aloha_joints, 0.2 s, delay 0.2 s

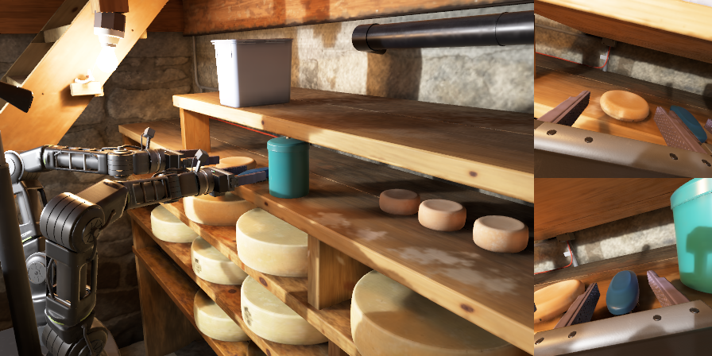R joints -21 -2 15 116 -120 35 -72, 601 -52 1392, 99 11 -3, 11 -99 0, 82. L joints -41 -12 6 119 -98 54 -91, 525 103 1422, 99 10 -9, 10 -99 0, 110. Torso joints 590. Camera -40 -1211 1751, 49 83 -27, 86 -52 -3
[-0.709, -0.213, 0.099, 2.073, -1.706, 0.943, -1.594, 1.00, -0.359, -0.043, 0.258, 2.027, -2.089, 0.613, -1.258, 0.75, 0.590]

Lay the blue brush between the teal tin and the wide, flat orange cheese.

[-0.709, -0.213, 0.099, 2.073, -1.706, 0.943, -1.594, 1.00, -0.398, -0.237, 0.315, 2.166, -1.890, 0.653, -1.391, 0.75, 0.590]
